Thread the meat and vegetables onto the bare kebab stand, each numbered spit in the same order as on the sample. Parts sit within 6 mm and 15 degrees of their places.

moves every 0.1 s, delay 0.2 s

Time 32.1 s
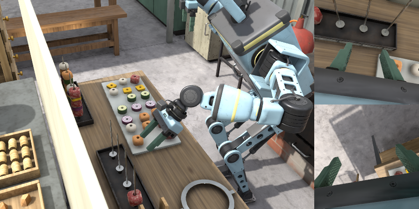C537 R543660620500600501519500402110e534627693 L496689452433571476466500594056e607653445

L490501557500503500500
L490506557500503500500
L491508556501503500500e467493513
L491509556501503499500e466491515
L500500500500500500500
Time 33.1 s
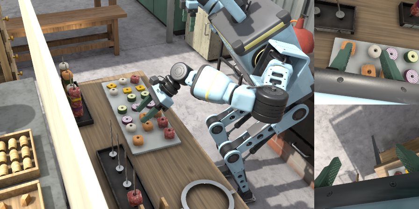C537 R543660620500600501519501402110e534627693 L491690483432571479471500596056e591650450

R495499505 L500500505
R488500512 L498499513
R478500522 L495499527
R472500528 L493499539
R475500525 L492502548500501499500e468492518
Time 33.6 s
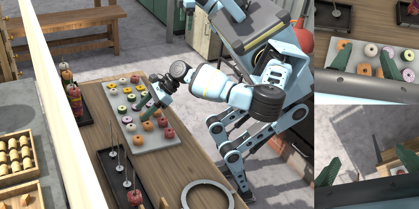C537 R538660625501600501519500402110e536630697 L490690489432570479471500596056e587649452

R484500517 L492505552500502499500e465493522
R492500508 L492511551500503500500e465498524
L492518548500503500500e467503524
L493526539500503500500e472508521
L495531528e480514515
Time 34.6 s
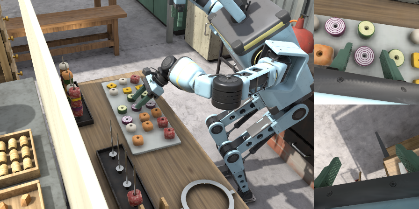C537 R530659633500600501519501402110e538635703 L484706523431571483476500597056e562652469

L500499500500501500500
hold
hold
L500501500
L500502499
L500504498
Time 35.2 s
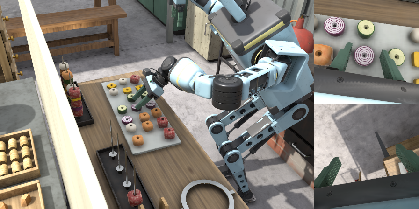C537 R530660633501600501519501402110e538635703 L484706523431571483477500597056e563653468

L500505499
L500506500500500500497
L499506500
L500506500500500500497
L500506500
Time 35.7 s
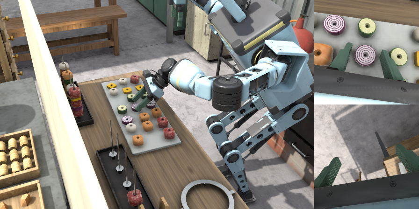C537 R530660633501600501519500402110e538635703 L484708523431571483477500597053e562654468

L500504500500500500497
hold
L500499500500500500497
hold
L500500500500500500497
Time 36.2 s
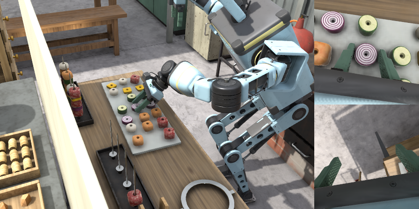C537 R530660633501600501519501402110e538635703 L484710523431571483477500597044e562655468

hold
L500499500
L500493500
L500484499
L501471496e506484496
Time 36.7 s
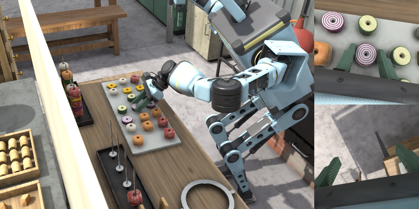C537 R530660633501600501519501402110e538635703 L484709523431571483477500597043e562655468

Re500501500 L503461490500499500500e511478493
L508463475e522482484
L512472460500498500500e532489476
L514480450500497500500e538495473
L515484448e541501473
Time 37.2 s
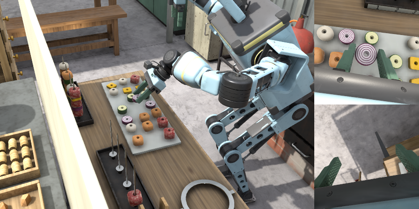C537 R530660633501600501519500402110e538635702 L487693513432571482475500597043e572647462

L515486448500498500500e541504476
L515485448500497500500e540503480
L515485448500497500500e539505483
L514485448500497500500e537505486
L513486447500497500500e534505489
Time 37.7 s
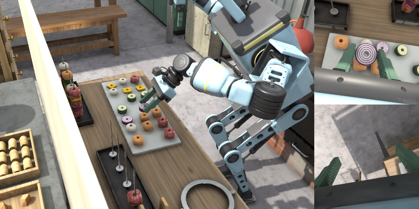C537 R530660633501600501519500402110e538635702 L495684485432571479471500596043e593648449

L510486447500497500500e529505492
L506486446500497500500e524505494
L501486446500497500500e517505496
L499486446499497500500e511501498
L498487446499497500500
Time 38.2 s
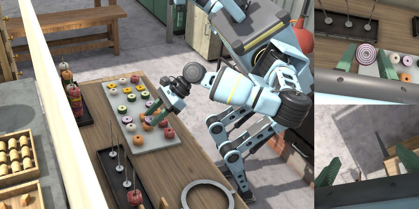C537 R530660633501600501519500402110e538635703 L499677456434571476466500594043e608651445

L498486446
L498487446500498500500
L498487446500497500500
L497486447
L498487450500498500500
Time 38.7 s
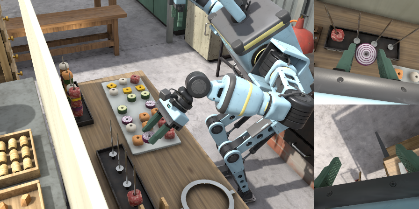C537 R530660633501600501519501402110e538635703 L498670427435571473462500592043e608650445

L499488454e487491504
L499492467
L499494479499499501500
L499497491
hold
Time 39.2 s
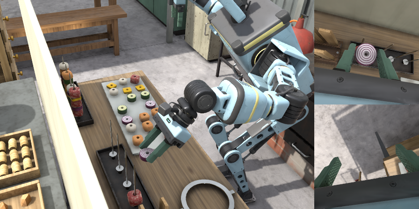C537 R530660633501600501519501402110e538635703 L497664406435571472460500592043e602647447

L500500500
hold
L499500500
L491500497
L483501493
L480503492
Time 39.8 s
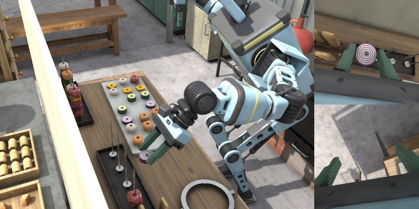C537 R530660633501600501519501402110e538635702 L496664405435571471460500591043e600647447

L483504493
L490506495
L496508497
L498511499
L499516500
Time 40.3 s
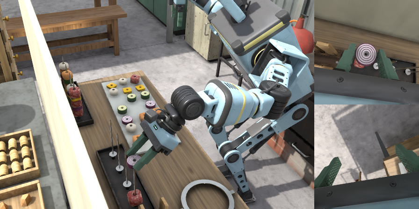C537 R530660633501600501519501402110e538635702 L489667402435571471460500591043e592647450

L500522500
L501527500
L500532500
L500535500
L500537500
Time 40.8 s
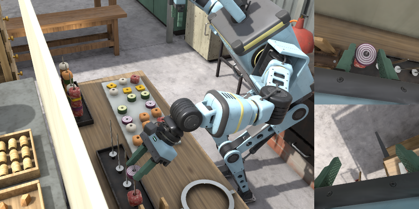C537 R530660633501600501519500402110e538635703 L489679402435571471460500591043e594652449

L500536500
L500529500
L500522500
L500513500e501502500
L500507500500500500513e500499500
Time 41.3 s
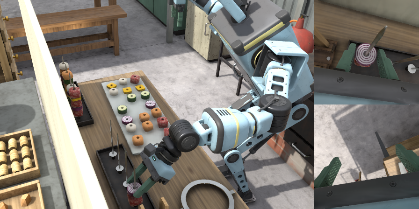C537 R530660633501600501519500402110e538635703 L489696402435571471460500592043e595658448

L500501500
hold
hold
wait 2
L505496502
L511492505
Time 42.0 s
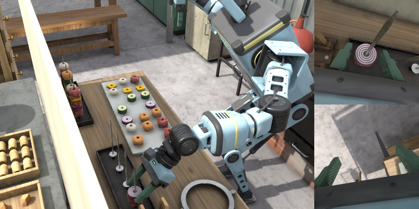C537 R530660633501600501519501402110e538635702 L489698402435571471460500592056e595658448

L521485509
L529480516
L531479526500502500500
L527482537500503500495
L520488545500503499500
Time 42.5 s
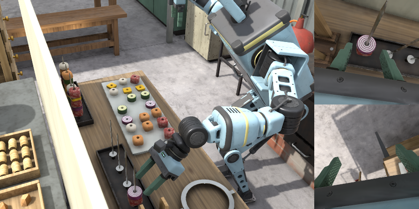C537 R530660633501600501519500402110e538635702 L499691407435570471460500592056e610657444

L514493550501504499500
L510496553501504500500
L510497554500504500500
L510500554500504499500
L510505553501505499500
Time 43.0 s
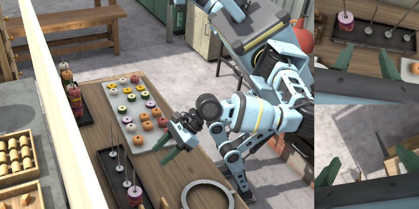C537 R530660633501600501519500402110e538635703 L508686432433570475466500594051e621658443

L509511551501505500500
L509515551500504500500
L509516551500504500500e496498500
Re501499501 L509517550500504500500e493497500
L508520544501503500500
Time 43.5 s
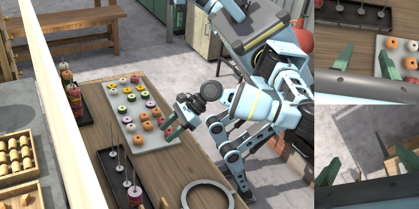C537 R530660633501600501519501402110e538635703 L513690460432570480473500596051e622659443

L507522536501502499500
L505519524
L503515512500501500500
L501508505
hold
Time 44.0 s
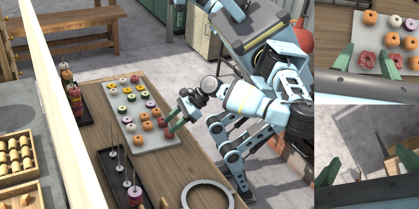C537 R530660633501600501519500402110e538635703 L517700479431571484477500597051e617659443

hold
hold
L500501500
L500503501
L500505501
L499506501
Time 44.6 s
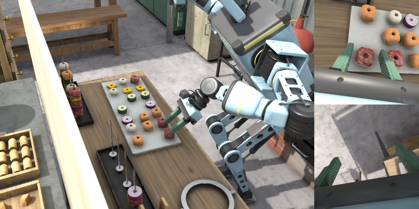C537 R530660633501600501519501402110e538635703 L517702480431571484477500597051e617659443

L500506500
L500506500
L500506500
L500506500
L500506500
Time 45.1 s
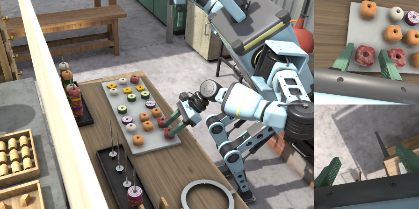C537 R530660633501600501519501402110e538635703 L517705480431571484477500597051e617660443

L500506500
L500505500
L500505500500500500497
L500506500500500500496
L500506499500500500497
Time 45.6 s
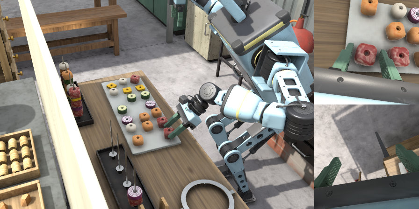C537 R530660633501600501519500402110e538635703 L517708480431571484477500597048e616661443

L500505499
L500502500500500500497
hold
L500500500500500500497
hold
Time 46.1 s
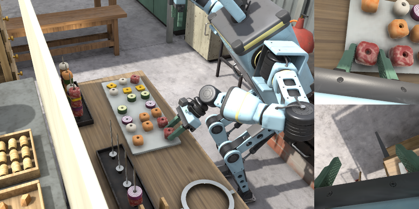C537 R530660633501600501519500402110e538635703 L517710480431571484477500597042e616661443

L500500500500500500497
hold
L500497500
L500491500
L500481498
L499468496500499500500
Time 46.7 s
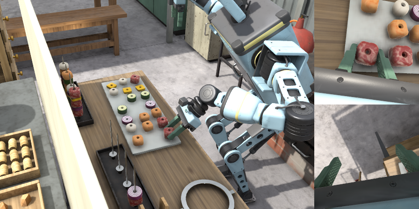C537 R530660633501600501519501402110e538635703 L517708480431571484477500597038e616661443

L497461488
L494463474500498500500
L491469461500497500500
L489475454500496500500
L488479452500496500500
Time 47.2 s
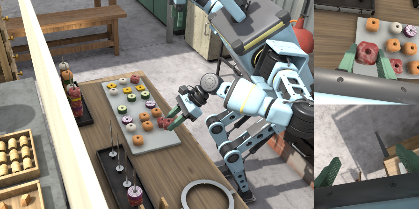C537 R530660633501600501519500402110e538635703 L514691470432571482474500597038e620658443

Re500500499 L488480452500496500500e500494500
L488479452500496500500
L489478452499496500500
L489480451499496500500
L489480451500496500500
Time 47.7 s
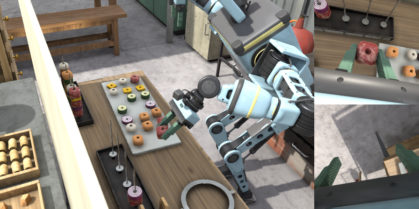C537 R530660633501600501519501402110e538635703 L508679444434571477468500595038e619656444

L488480452500496501500
L488480452500496501500
L489480453500496500500e481488504
L490481457
L491484464499498500500
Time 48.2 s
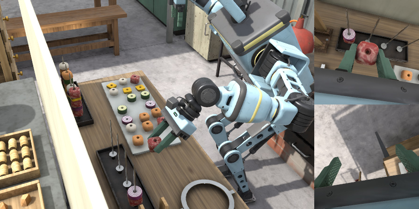C537 R530660633501600501519501402110e538635703 L502669418435571473461499592038e610652445

L494490476
L497495487
L499497494
hold
hold
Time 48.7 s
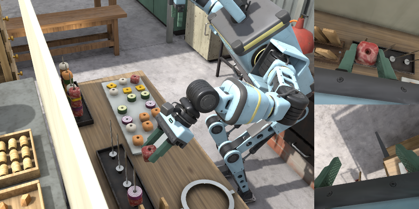C537 R530660633501600501519501402110e538635703 L499664406436571472460500592038e603648446

hold
L489501496
L479501492500500501500
L476503491
L481504492
L488505495
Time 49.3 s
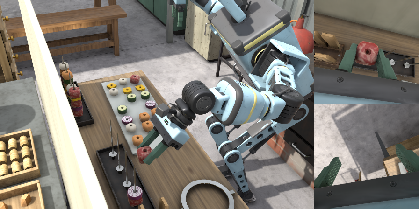C537 R530660633501600501519501402110e538635703 L493664404435571472460500592038e595647449

L494508497
L498512499
L499516500
L500525500
L500532499
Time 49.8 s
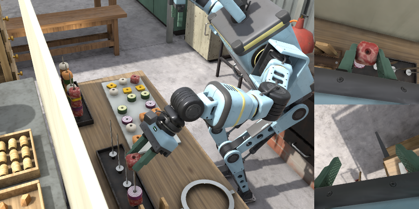C537 R530660633501600501519501402110e538635703 L489669402435571472460500592038e592649450

L500540500
L500542500
L501537500e505509497
L501527500
L500515500
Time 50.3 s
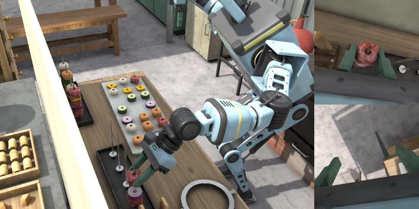C537 R530660633501600501519500402110e538634703 L489688402435571471460500591038e595656448

L500508500500500500513
L500502500
hold
hold
hold
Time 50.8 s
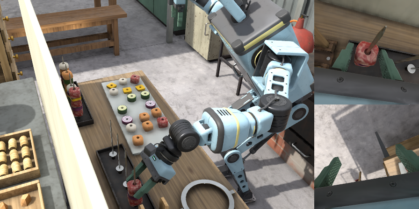C537 R530660633501600501519500402110e538634703 L489694402435570471460500592051e595657448

hold
L505496502
L512491506
L523483512
L529478519
L524482532500501499500
L512490546500501499497
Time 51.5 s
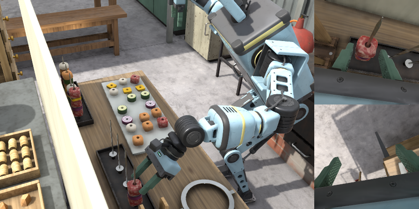C537 R530660633501600501519500402110e538634703 L496689405435570471460500591051e606656445

L499497553500501500500
L491502555501502500500
L488505556
Re500500499 L488506556e486495502
L488505556500502500500e483494503
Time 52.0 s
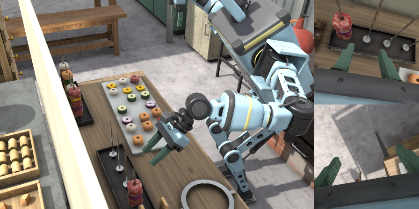C537 R530660633501600501519500402110e538634703 L499685428435570472461500592048e611656444

L488504555e481495504
L488505555500502500500e476494506
L488506556
L488505556500502499500
L488506555
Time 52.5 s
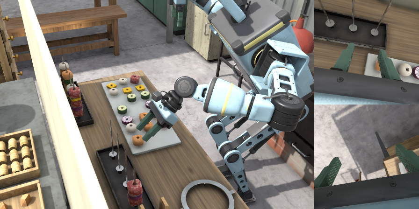C537 R530660633501600501519501402110e538634703 L492688460434570474464500593048e598653447

L488505555501502500500
L489505555e467495517
L489505555500502500500e464492520
L488504555e462494523
L488504555500502500500e462496526
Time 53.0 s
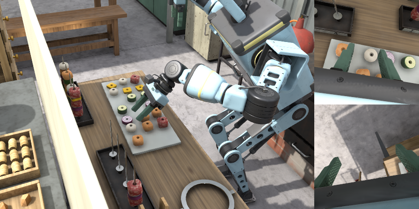C537 R530660633501600501519501402110e538635703 L486691490434571476466500594048e580651455

L488505555e463497529
L489504555500502500500e465498531
L489505555e466499534
L488504555500501500500e466500539
L488505556e469500540
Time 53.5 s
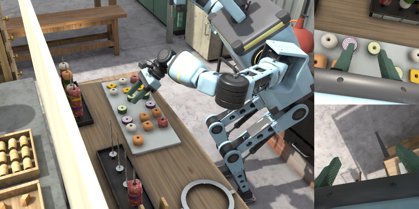C537 R530660633501600501519501402110e538635703 L480693520433571478469500595048e560649472

L489506555501502500500e472501542
L490508553
L491516544500501500500
L493527533
L496526518
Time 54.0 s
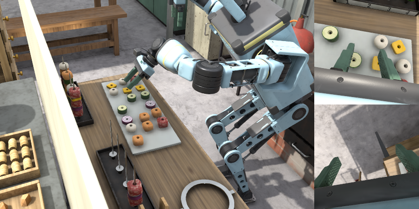C537 R530660633501600501519501402110e538634703 L474697549432571480471500596048e546651494

L499519507
L500509501
L500503499
L500500499
hold
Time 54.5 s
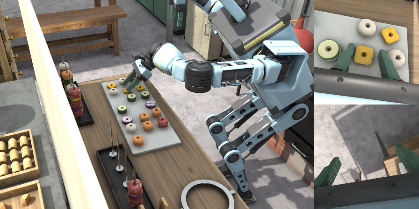C537 R530660633501600501519501402110e538634703 L472707556432571480471500596048e543656498

hold
L500502499
L499504499
L499506499500500500497
L500506499
L501506500
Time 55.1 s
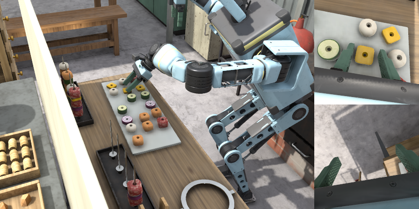C537 R530660633501600501519500402110e538634703 L472708555432571480471500596048e543657498

L500505500500500500497
L500503500
L500501500500501500497
hold
L500500500500500500497
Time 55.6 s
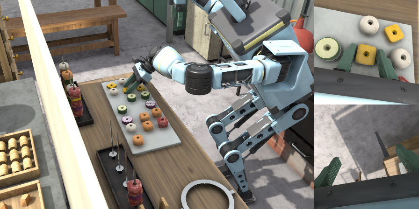C537 R530660633501600501519500402110e538634703 L472710555432571480472500596039e543659498

hold
hold
L500493500
L500485500e501488499
L501471496500500500497
